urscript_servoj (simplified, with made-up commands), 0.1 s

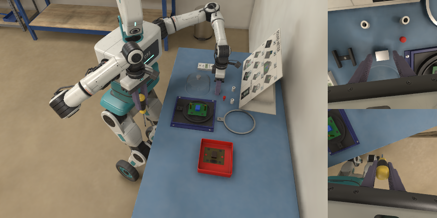R joints 136 59 -93 112 -52 114 -113, 320 -270 288, 0 1 -100, -11 -99 -1, 29. L joints 107 49 -111 106 -82 79 -103, 448 232 30, 0 0 -100, 38 -92 0, 61. Torso joints 323. Base. Camera 829 -788 1057, -40 53 -75, 82 56 -5
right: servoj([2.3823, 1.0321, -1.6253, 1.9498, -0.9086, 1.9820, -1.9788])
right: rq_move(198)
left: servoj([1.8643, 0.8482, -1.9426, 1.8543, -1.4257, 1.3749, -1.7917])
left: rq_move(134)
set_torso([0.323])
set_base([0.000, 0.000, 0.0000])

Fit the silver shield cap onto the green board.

right: rq_move(255)
left: servoj([1.8402, 0.8465, -1.9507, 1.8549, -1.4488, 1.3528, -1.7866])
set_base([0.000, 0.000, 0.0001])
